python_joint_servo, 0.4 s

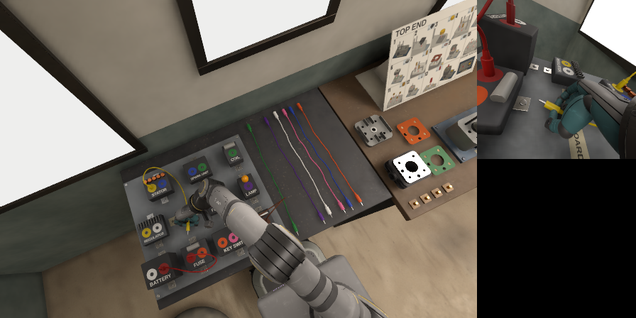R joints -24 54 -6 83 -113 -48 96, 477 290 9, -33 17 -93, 46 89 0, 2, tips 15 28 89, 16 48 90, 6 36 61. Torso joints 583. Base. Camera 282 130 901, 35 -11 -93, -45 -89 -6
arm.servo_j([-0.422, 0.944, -0.109, 1.447, -1.964, -0.844, 1.679])
arm.gripper.move(0.002)
arm.move_thumb(0.015, 0.028, 0.089)
arm.move_index(0.016, 0.048, 0.090)
arm.move_middle(0.006, 0.036, 0.061)
torso.move(0.583)
base.move(0.000, 0.000, 0.000)

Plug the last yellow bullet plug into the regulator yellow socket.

arm.servo_j([-0.430, 0.905, -0.120, 1.462, -1.978, -0.858, 1.704])
arm.gripper.move(0.000)
arm.move_thumb(0.015, 0.030, 0.089)
arm.move_index(0.016, 0.045, 0.090)
arm.move_middle(0.006, 0.036, 0.057)
